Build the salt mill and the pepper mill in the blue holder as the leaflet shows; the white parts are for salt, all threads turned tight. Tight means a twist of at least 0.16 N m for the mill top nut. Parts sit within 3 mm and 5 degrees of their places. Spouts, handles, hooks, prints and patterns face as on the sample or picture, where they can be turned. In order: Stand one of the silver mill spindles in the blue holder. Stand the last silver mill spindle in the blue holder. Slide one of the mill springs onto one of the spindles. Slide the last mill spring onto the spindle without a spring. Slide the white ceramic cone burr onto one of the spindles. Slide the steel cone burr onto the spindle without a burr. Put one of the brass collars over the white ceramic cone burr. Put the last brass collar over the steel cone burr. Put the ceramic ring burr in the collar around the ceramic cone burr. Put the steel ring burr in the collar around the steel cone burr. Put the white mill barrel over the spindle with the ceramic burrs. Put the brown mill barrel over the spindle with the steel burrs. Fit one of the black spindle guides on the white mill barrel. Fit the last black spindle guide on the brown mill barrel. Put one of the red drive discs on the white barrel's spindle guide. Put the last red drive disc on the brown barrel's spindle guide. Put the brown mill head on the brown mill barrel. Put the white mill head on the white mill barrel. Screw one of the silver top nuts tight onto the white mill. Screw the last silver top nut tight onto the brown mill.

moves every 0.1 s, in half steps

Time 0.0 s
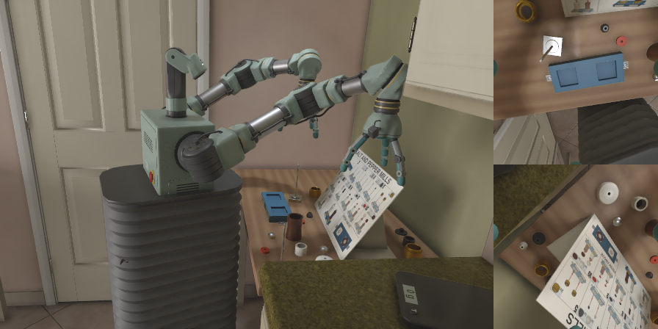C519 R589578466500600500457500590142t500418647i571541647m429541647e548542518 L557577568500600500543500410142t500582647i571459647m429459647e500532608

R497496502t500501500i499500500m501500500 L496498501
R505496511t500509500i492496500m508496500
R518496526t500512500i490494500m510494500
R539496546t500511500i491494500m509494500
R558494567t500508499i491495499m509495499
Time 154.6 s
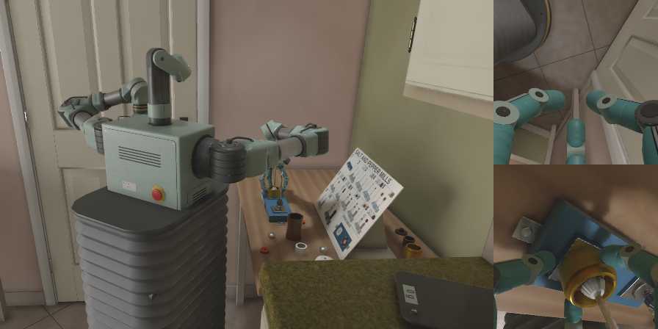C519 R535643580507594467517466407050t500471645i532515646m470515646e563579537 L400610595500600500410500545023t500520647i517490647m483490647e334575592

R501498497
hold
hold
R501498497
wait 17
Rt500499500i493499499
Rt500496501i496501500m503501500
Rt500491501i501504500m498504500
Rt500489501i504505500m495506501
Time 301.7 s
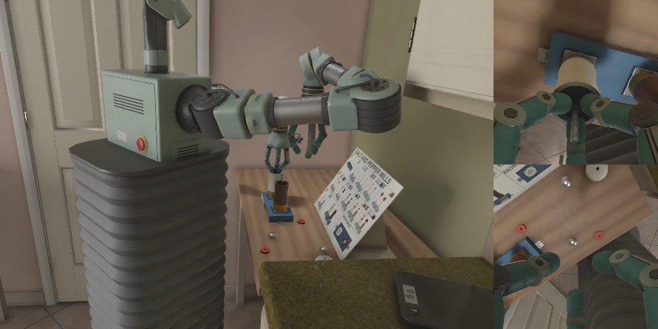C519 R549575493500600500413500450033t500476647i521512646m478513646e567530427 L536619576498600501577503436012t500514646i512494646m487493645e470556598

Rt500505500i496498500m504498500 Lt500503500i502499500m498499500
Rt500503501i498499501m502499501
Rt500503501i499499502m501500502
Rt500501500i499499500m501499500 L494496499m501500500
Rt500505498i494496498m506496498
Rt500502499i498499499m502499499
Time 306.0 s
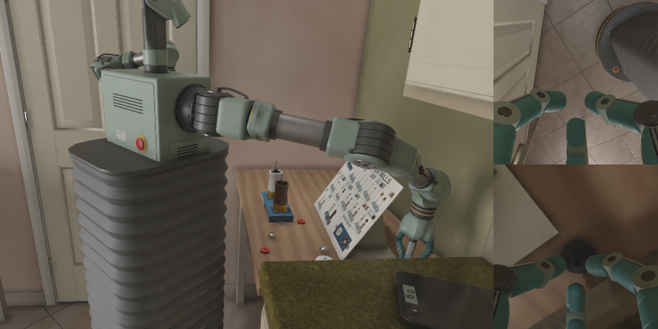C519 R624646467498600505543506410022t500481646i517510646m484509646e571553434 L426574602500600500577500436021t500518646i516491646m484491646e359535615

hold
hold
hold
R497498499
R499508498
R502520499497500499500
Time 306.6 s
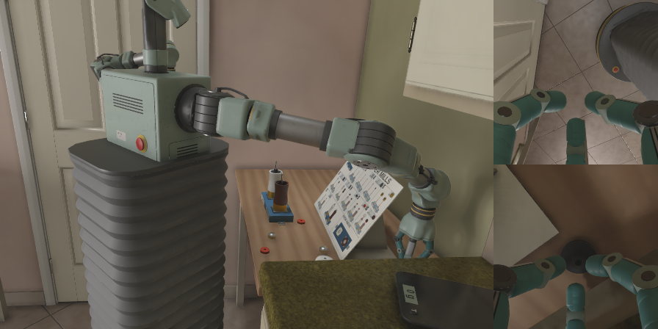C519 R624646467498600505543506410022t500481646i517510646m484509646e571553434 L426574602500600500577500436021t500518646i516491646m484491646e359535615

R502528499
R500530500
R497520499500500500500
R497510499
hold
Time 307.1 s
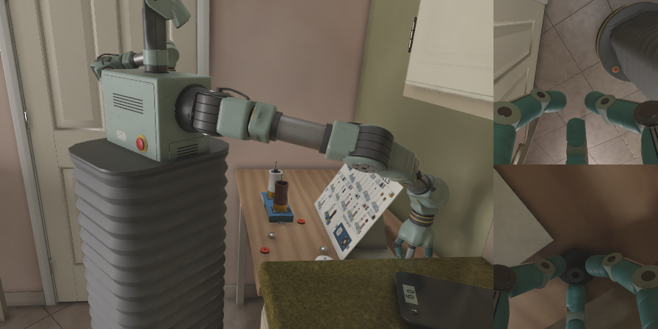C519 R625651467498600504543505410022t500481646i517509646m484509646e571556437 L426574602500600500577500436021t500518646i516491646m484491646e359535615

hold
Ri500500501m499500501
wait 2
Rm499501501
Ri501501501
hold
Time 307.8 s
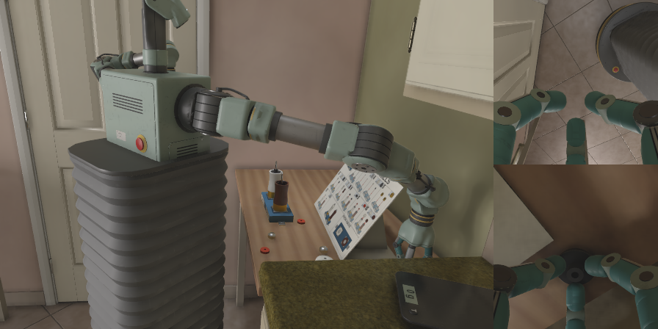C519 R625651467498600504543505410021t500481646i516509647m484509647e571556437 L426574602500600500577500436021t500518646i516491646m484491646e359535615

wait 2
Ri502501501m498501501
Rt500503500i498499500m502499500
Rt500504500i496498500m504498500
Rt500504500
Rt500504500i496498500m504498500
Rt500499500i496498500m504498500
Rt500501500i500499500m500499500
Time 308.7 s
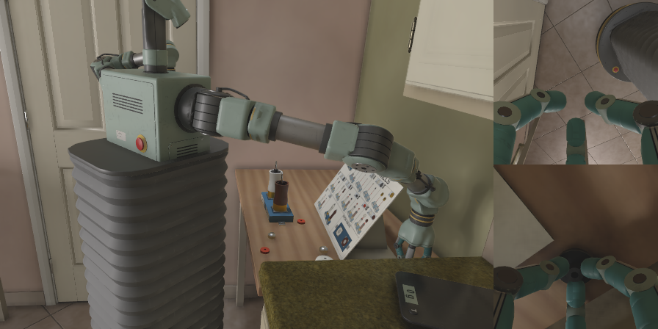C519 R625651467498600504543505410013t500484647i512507647m488507647e571556437 L426574602500600500577500436021t500518646i516491646m484491646e359535615

Rt500504498i496497498m504497498
Rt500509496i492496495m508496495
R497498499t500510495i490494494m510495494
R497486499
R499472498
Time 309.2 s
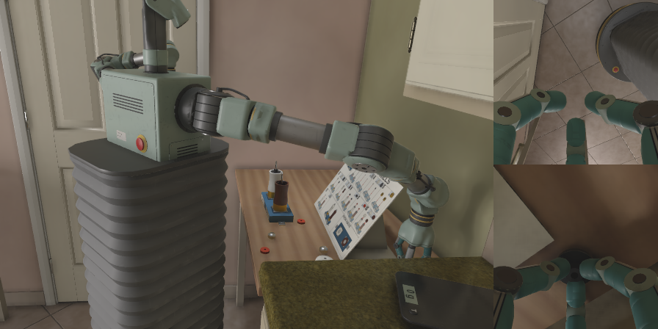C519 R625651467498600504543505410011t500486646i511507646m489507646e571556437 L426574602500600500577500436021t500518646i516491646m484491646e359535615

R504450499502498499500
R508434502502496499500
R521418505503492501500
R531410510504490502500
R543402521504486502500
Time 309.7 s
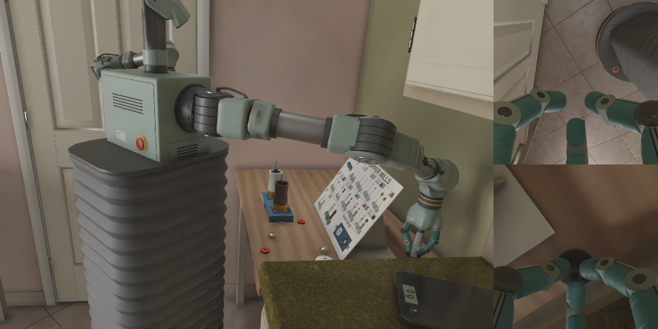C519 R629637468497600506547506412011t500486646i511507646m489507646e571551435 L426574602500600500577500436021t500518646i516491646m484491646e359535615

R551394533505484504500
R550386548504484502500
R543382560504484502500
R531380573503488501500
R516382581501492502500
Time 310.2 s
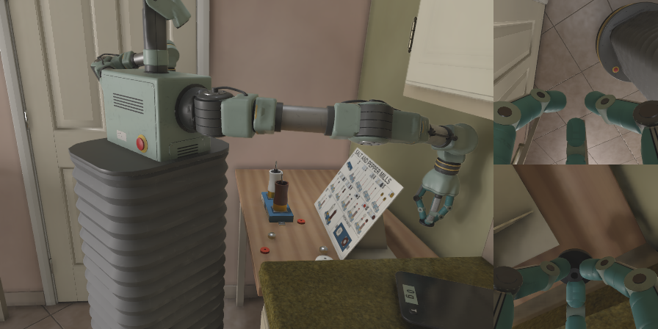C519 R638614479495600508556510417011t500486646i511507646m489507646e575545450 L426574602500600500577500436021t500518646i516491646m484491646e359535615

R500384589500496500500
R485388592
R470394595499502498500e496434544
R457400597499506498500i492493495m508494495
R442408595497510499500
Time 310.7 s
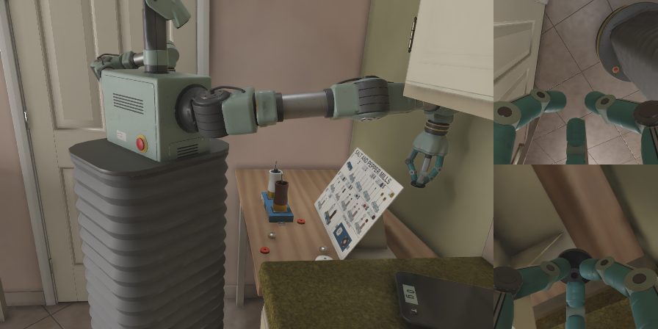C519 R635593498495600508555509417011t500486646i511506646m489506646e575532460 L426574602500600500577500436021t500518646i516491646m484491646e359535615

R429414594497512499500
R417424591496516498500
R406432586496516498500
R394442582496518498500
R386452578497518499500
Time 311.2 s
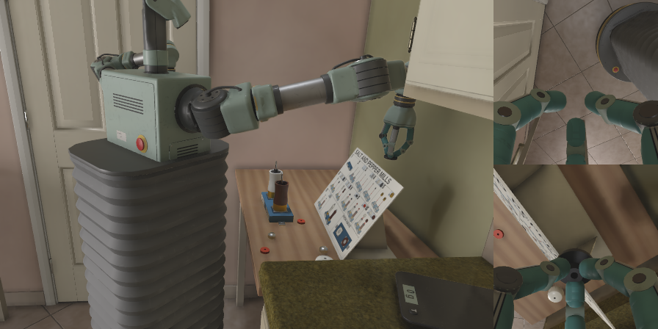C519 R617579516497600505546506411011t500485646i511506646m489506646e573521460 L426574602500600500577500436021t500518646i516491646m484491646e359535615

R380462572497520499500
R374474567497520499500
R368486559497520499500
R366496552497520499500
R363506545497520499500
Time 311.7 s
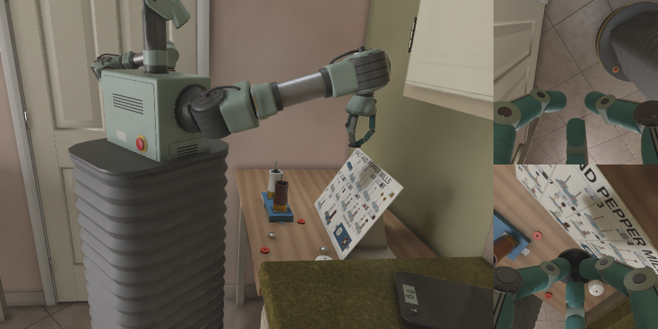C519 R592575529499600503534503406011t500485646i511506646m489506646e571516460 L426574602500600500577500436021t500518646i516491646m484491646e359535615

R363516540498518501500
R362526536498516501500e500500529
R366536534500514500500
R368544530500514500500
R368550527501512502500
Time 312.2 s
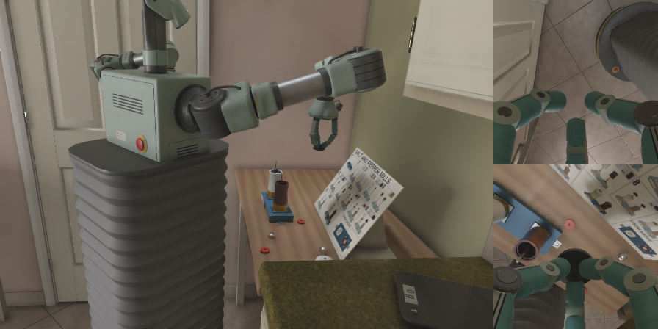C519 R565582537500600502523502403011t500485646i511506646m489506646e571516465 L426574602500600500577500436021t500518646i516491646m484491646e359535615

R372558525501510502500
R376566524501508502500
R384574521
R393578520501504502500
R416572516
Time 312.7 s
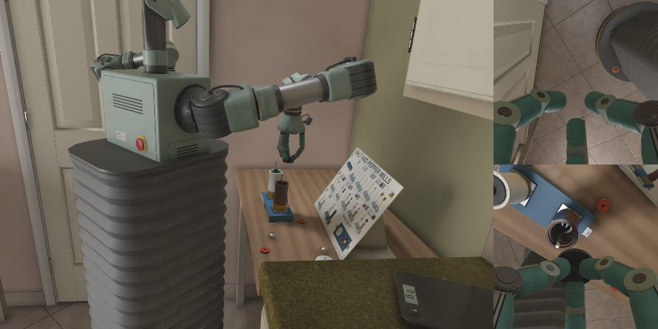C519 R541597542500600502519502402011t500485646i511506646m489506646e572523478 L426574603500600500577500436021t500518646i516491646m484491646e359535615

R440562512501502502500
R467542505m509496495
hold
R496506498
hold
hold
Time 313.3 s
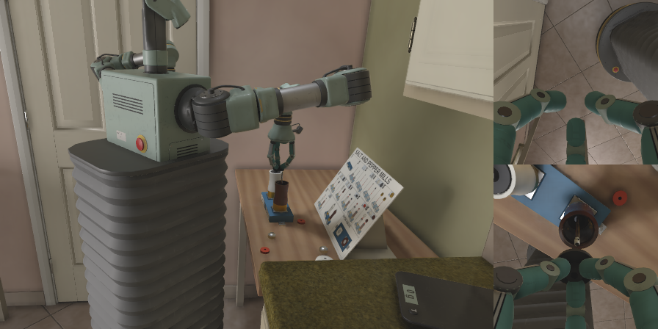C519 R535604544499600503518503402011t500486646i511506646m489506645e572528484 L426574602500600500577500436021t500518646i516491646m484491646e359535615

hold
hold
hold
R502500496
R504500495
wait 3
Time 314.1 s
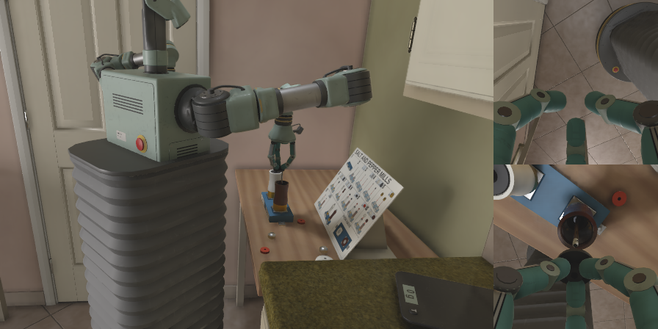C519 R535604544499600503518503402011t500486646i511506646m489506645e572528484 L426574602500600500577500436021t500518646i516491646m484491646e359535615

hold
R503498501
R507500503
R509500506
R509502506i491494495m508495496
R509502506
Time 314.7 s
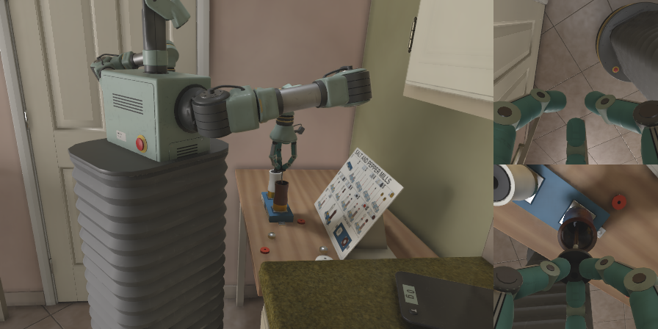C519 R537604545499600503518503402011t500486646i511506646m489506646e572528484 L426574603500600500577500436021t500518646i516491646m484491646e359535615

R509502506
R511502505
R511504505
R508506504
R504508502
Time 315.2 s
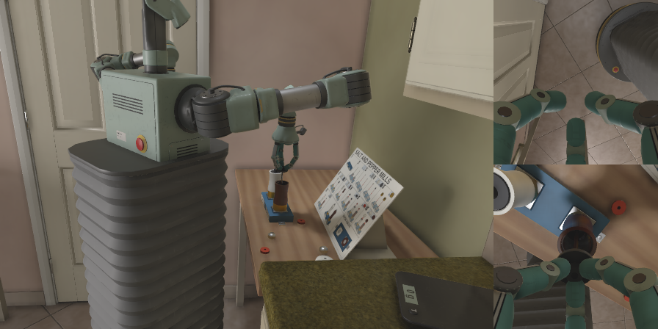C519 R539606546499600503518503402011t500486646i511506646m489506646e572529485 L426574602500600500577500436021t500518646i516491646m484491646e359535615

R502510499
R501512497
R501512497
R501512497
R501512497
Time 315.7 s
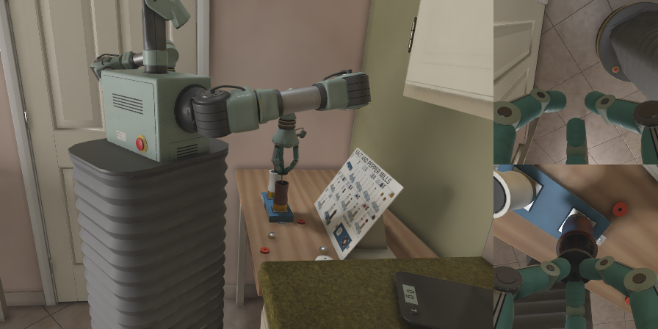C519 R539608547499600503518503402011t500486646i511506646m489506646e572531485 L426574602500600500577500436021t500518646i516491646m484491646e359535615

R499514498
R499514498
R499514498
R501512497
R499512496
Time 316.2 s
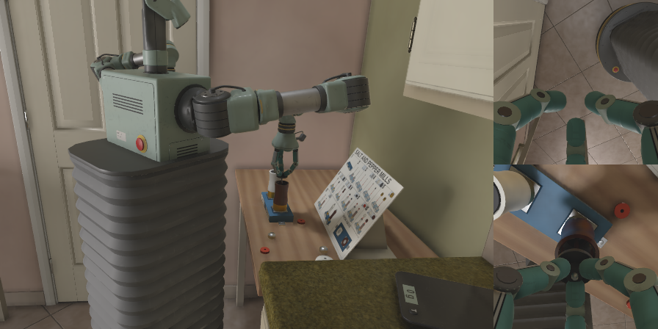C519 R539612547499600503518503402011t500486646i511506646m489506646e572533486 L426574603500600500577500436021t500518646i516491646m484491646e359535615

R499512496
R499512496
R499512498
R499512498
R499512498
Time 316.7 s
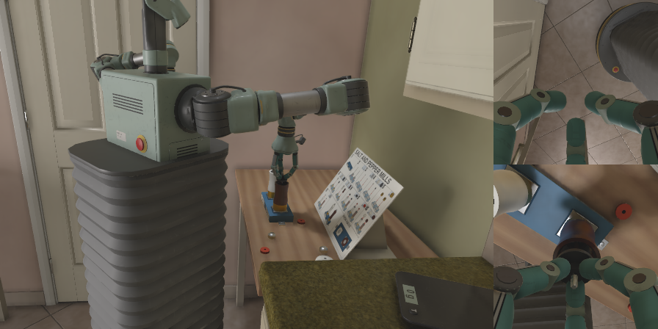C519 R539615547499600503518503402011t500486646i511506646m489506646e572535486 L426574602500600500577500436021t500518646i516491646m484491646e359535615

R501512497
R501512497
R501514497
R499514496
R499514496
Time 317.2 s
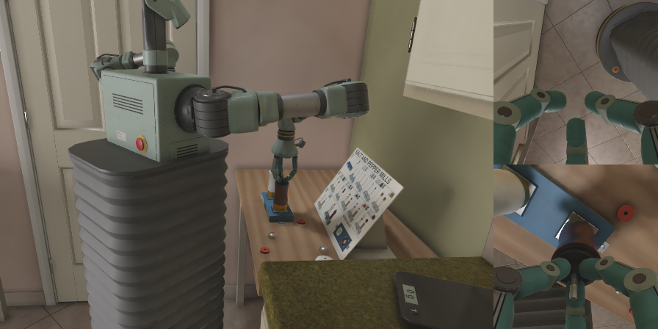C519 R539618547499600503518503402011t500486646i511506646m489506646e572537487 L426574602500600500577500436021t500518646i516491646m484491646e359535615

R499512498
R499512498
hold
R499498496
hold
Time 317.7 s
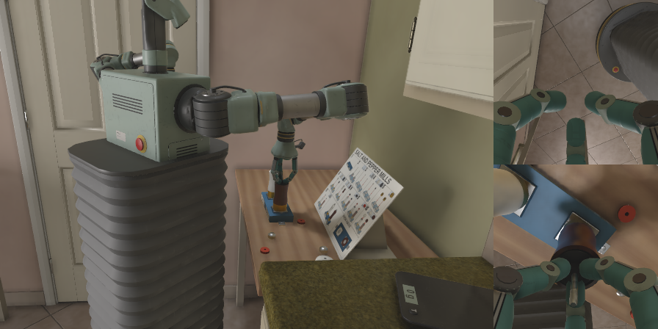C519 R539619547500600503518503402010t500486646i511506646m489506646e572538487 L425574602500600500577500436021t500518646i516491646m484491646e359535615

R501498497
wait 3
Rt500506498i494496497m506497497
Rt500502499i498499499m502499499
Rt500499500i501500500m499500500
Rt500498500i502501500m498501500
Rt500498500i502501500m498501500
hold
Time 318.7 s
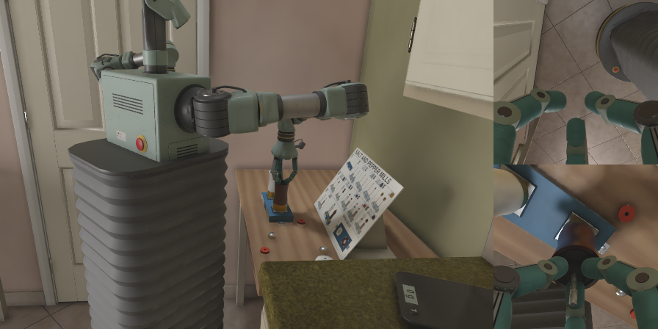C519 R539619547499600503518503402015t500483646i513508646m487507646e573538487 L426574603500600500577500436021t500518646i516491646m484491646e359535615

hold
Ri502500500m499501500
R498492497
R498472497m499501500
R499448498i501501500m499501500
R501434497t500499500i501501500m499501500
R501438497499500498500i501501501m498501501
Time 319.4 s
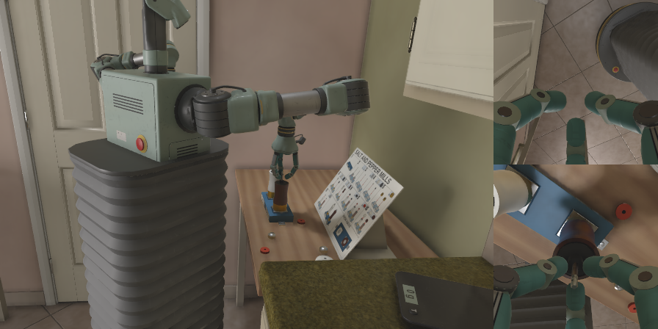C519 R539613547499600503518503402018t500483646i515508646m485508646e572534486 L426574603500600500577500436021t500518646i516491646m484491646e359535615

R501456497i501501501
Ri501501501
R499490498500500500500t500499500
hold
hold
hold
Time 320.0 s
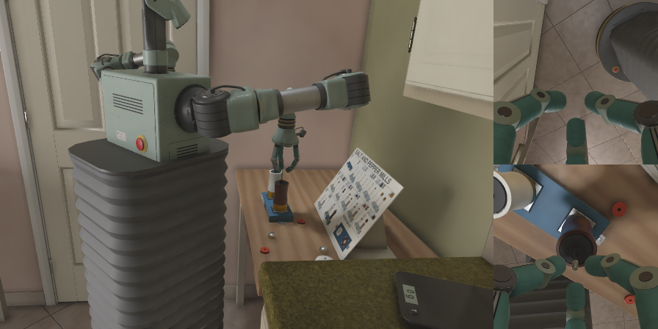C519 R539608547500600502518502402021t500481646i516509647m484509647e572531486 L426574603500600500577500436021t500518646i516491646m484491646e359535615

Rt500496502i504502501m496502501
Rt500480506i518510505m482511505
Rt500457505i537522505m463522505
Rt500445499i547527500m453527500
Rt500459495i539523495m461522495
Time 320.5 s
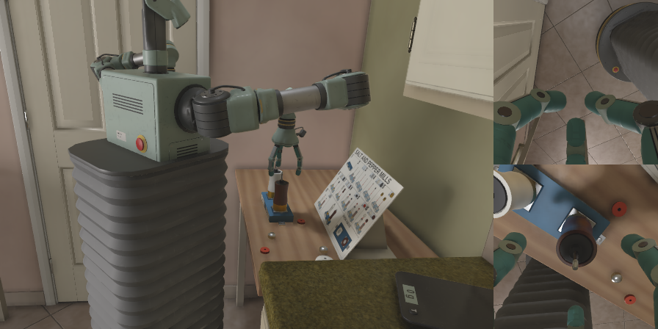C519 R539608547500600502518502402114t500432651i555532652m444532652e572531486 L426574603500600500577500436021t500518646i516491646m484491646e359535615

Rt500475494m477513494
hold
hold
R502496496t500501500i501500499m499501499
R509490492t500514500i493496500m507496500
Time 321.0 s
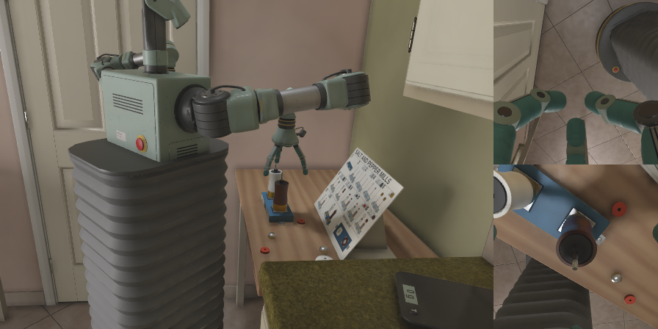C519 R539607547500600502518502402142t500418647i570540647m430541647e572531486 L426574603500600500577500436021t500518646i516491646m484491646e359535615

R520484486i490494500m510494500
R538502474t500511500i491494500m510494500
R556530464t500507499i491495499m509495499
R566566458498500501500t500506500i491495500m509495500
R567594457t500505500i491495500m510495500
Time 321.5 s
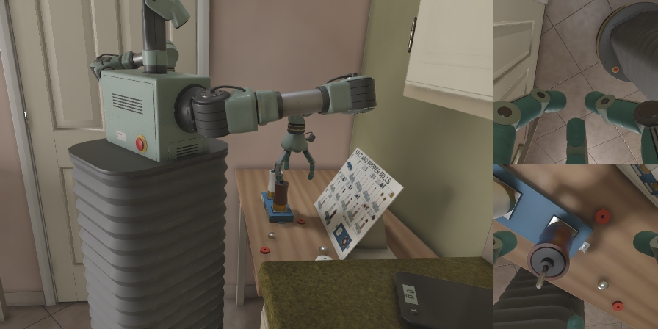C519 R548613541500600502518502402111t500435647i555531647m445531647e574533479 L426574602500600500577500436021t500518646i516491646m484491646e359535615

R559614462497500499500t500505500i490494500m510494500
R549624469t500506500i490495500m510494500
R536630475t500508500i490494500m510494500
R525630480499500498500t500508500i490494499m510494498
R514622485t500508500i490494495m510494494
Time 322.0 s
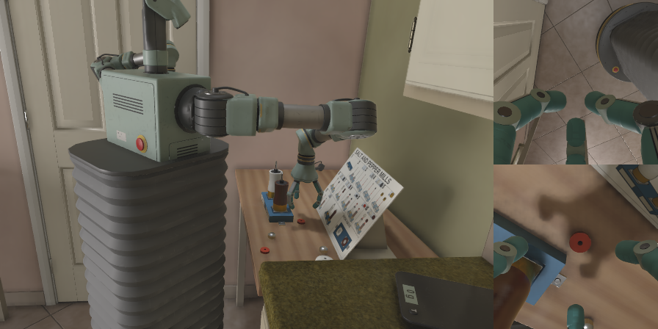C519 R557638536500600500518500402081t500446647i540523646m461523646e575547475 L426574602500600500577500436021t500518646i516491646m484491646e359535615

R508604490t500508499i490494490m510494490
R504568495t500508500i489494487m511494488
R501534497t500512494i490494490m510494491
Rt500512491i495497495m504498495
Rt500511489i497498499m503499499
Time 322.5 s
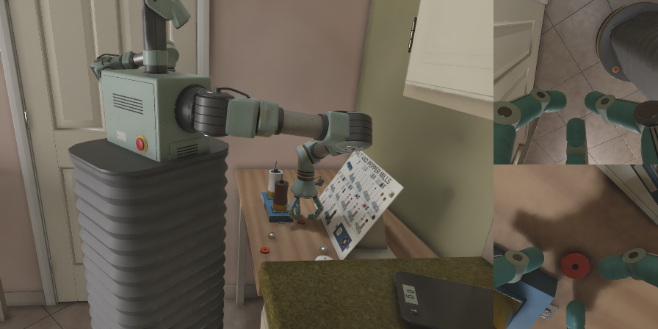C519 R558650535500600500518500402049t500462640i526515633m474515633e574556476 L426574602500600500577500436021t500518646i516491646m484491646e359535615

Rt500512491i497498500m503499500
Rt500509495i499500500m501500500
Rt500501502i496498498m504498498
Rt500495503i499500500m501499500
Rt500499498
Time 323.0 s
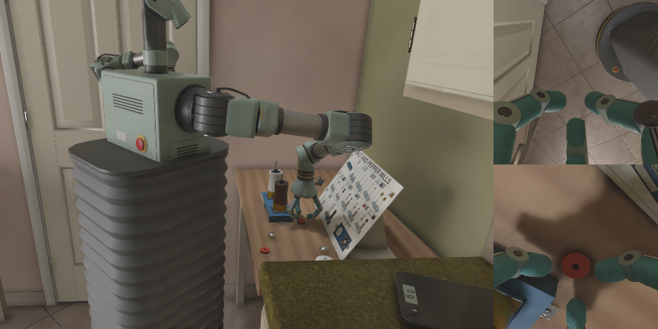C519 R558650535500600500518500402041t500468636i523513632m477513632e574556476 L426574602500600500577500436021t500518646i516491646m484491646e359535615

Rt500503497
Rt500504497
Rt500504499
hold
R501502497
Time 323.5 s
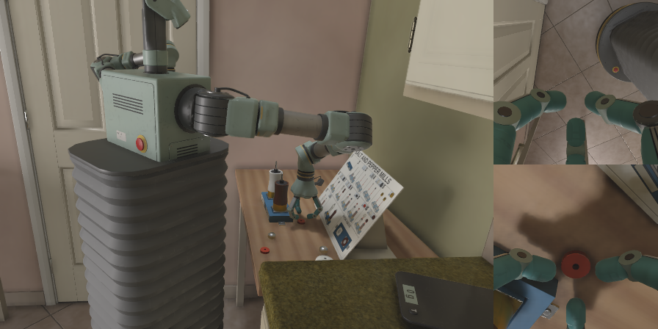C519 R558650535500600500518500402038t500473633i523514633m477513633e574556476 L426574602500600500577500436021t500518646i516491646m484491646e359535615

R502514499e498504511
R503526501498500501500
R503532501
R500530500
R499520498
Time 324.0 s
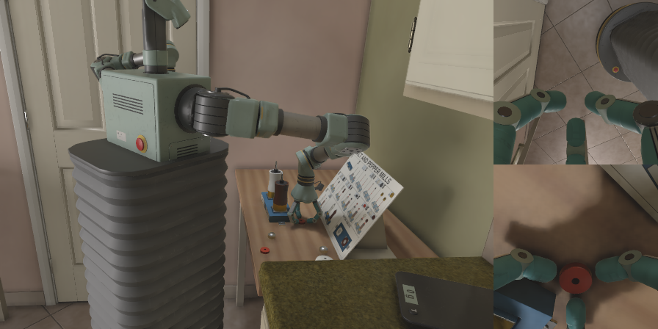C519 R558655536500600499518499402037t500473633i523514633m477513633e574558478 L426574603500600500577500436021t500518646i516491646m484491646e359535615

hold
hold
hold
Rt500504500i496497500m504497500
hold
Rt500504500i496497500m505497500
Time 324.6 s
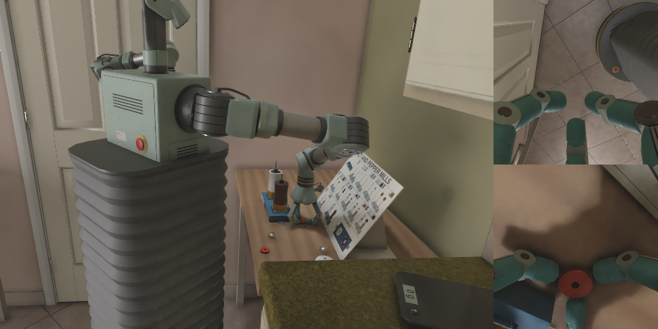C519 R558656536500600499518499402034t500475633i522513633m478512633e574559479 L426574602500600500577500436021t500518646i516491646m484491646e359535615

Rt500503500i495497500m505498500
Rt500503500m505498500
Rt500503500i498499500m502499500
Rt500500499i498499498m502499498
Rt500502497i495497496m505497496
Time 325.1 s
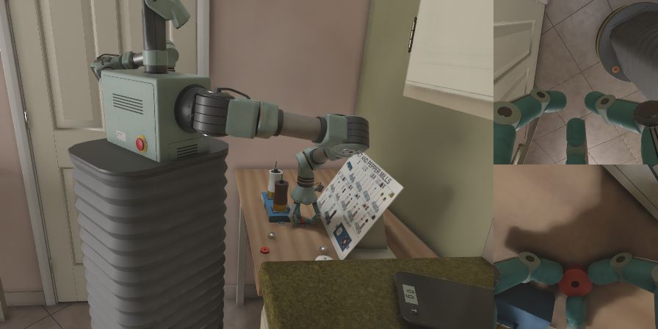C519 R558656536500600499518499402025t500479633i518510633m483510633e574559479 L426574602500600500577500436021t500518646i516491646m484491646e359535615

Rt500504497i492496495m508495495
hold
R499494498
R499482498m507497496
R499464498502500499500i494497497
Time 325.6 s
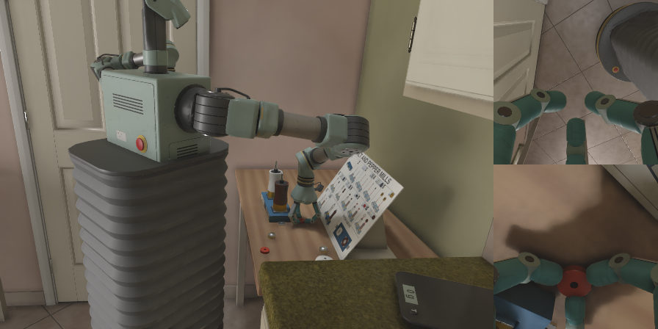C519 R558655536500600499518500402023t500479632i517509632m483509632e574559478 L426574602500600500577500436021t500518646i516491646m484491646e359535615

R501438502
R504412509
R507392524
R507380539
R507380556
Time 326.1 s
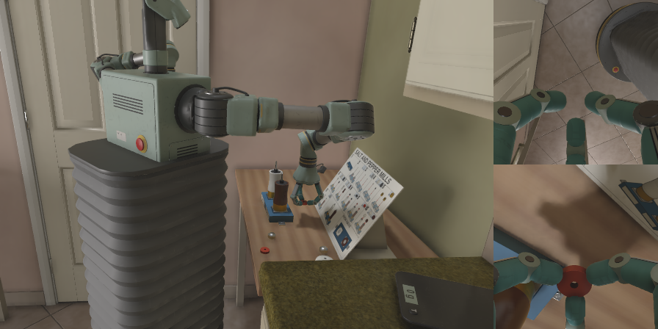C519 R560636540500600500518500402023t500479632i517509632m483509632e575549478 L426574602500600500577500436021t500518646i516491646m484491646e359535615

R504382570
R498390582
R486398589
R470410595
R452420596
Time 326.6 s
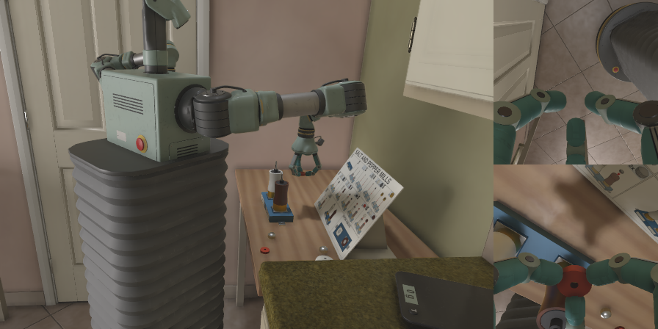C519 R557616558500600500518500402023t500479632i517509632m483509632e572537490 L426574603500600500577500436021t500518646i516491646m484491646e359535615

R431432591
R412446580
R397464563
R395482545
R409498526
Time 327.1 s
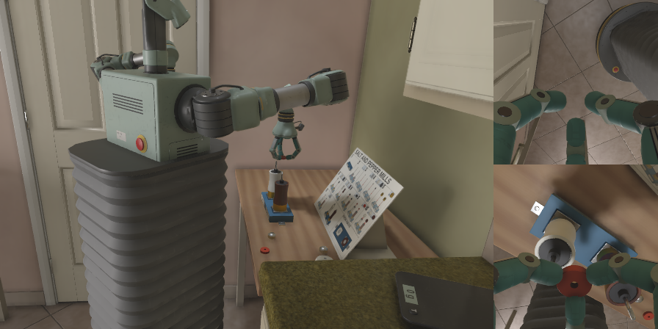C519 R539607573500600500518500402023t500479632i517509632m483509632e564531507 L425574603500600500577500436021t500518646i516491646m484491646e359535615

R433508512
R463508503501500502500
hold
R496500498
hold
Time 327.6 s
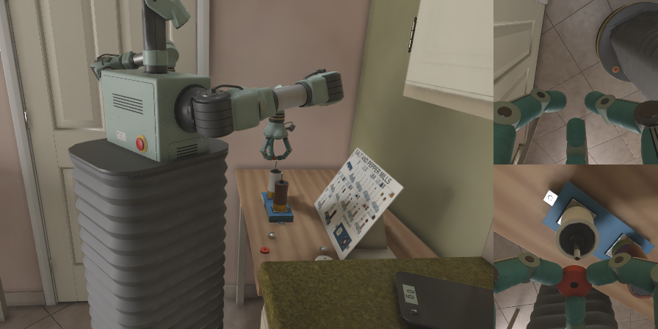C519 R533609574500600500518500402023t500479632i517509632m483509632e561533511 L426574602500600500577500436021t500518646i516491646m484491646e360535615

hold
hold
R503498498
R507500500
R511502502
R512502504
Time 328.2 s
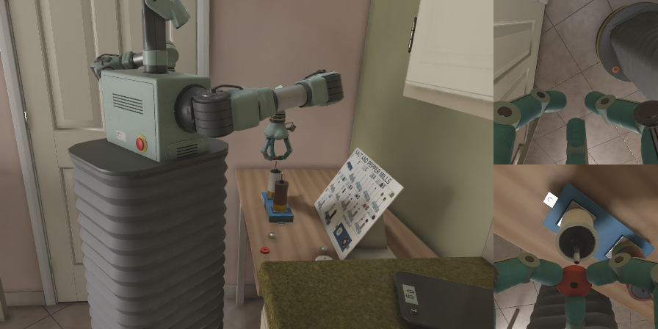C519 R534609574500600500518500402023t500479632i517509632m483509632e561533511 L426574603500600500577500436021t500518646i516491646m484491646e359535615

R512502504
R512504504
R508506502
R504510499
R502512499
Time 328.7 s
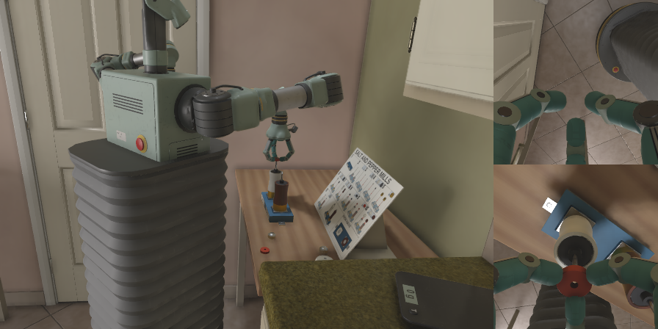C519 R535611575500600500518500402023t500479632i517509632m483509632e561534512 L426574603500600500577500436021t500518646i516491646m484491646e359535615

R501512497
R501512497
R501512497
R501512497
R501512497
